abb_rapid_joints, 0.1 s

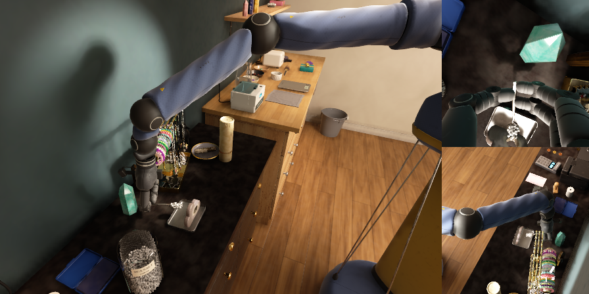R joints 87 29 -119 52 -60 12 -134, 999 -414 866, 8 -2 -100, -31 -95 -1, 0, tips 0 -13 159, 15 10 160, -15 9 160. Torso joints 836. Camera 1010 261 1540, -32 -77 -56, -93 37 3
MoveAbsJ [87.0,29.2,-118.8,51.8,-59.9,12.4,-133.7], vmax, fine, tool0;
g_MoveTo 0.0;
Set_thumb [0.0,-12.6,158.9];
Set_index [15.2,10.0,160.1];
Set_middle [-15.2,9.2,160.3];
Set_torso [836.2];

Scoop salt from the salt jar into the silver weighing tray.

MoveAbsJ [86.1,29.0,-119.0,51.3,-59.0,12.2,-134.2], vmax, fine, tool0;
g_MoveTo 0.4;
Set_thumb [0.0,-9.5,157.3];
Set_index [15.2,8.1,159.1];
Set_middle [-15.2,6.3,158.4];
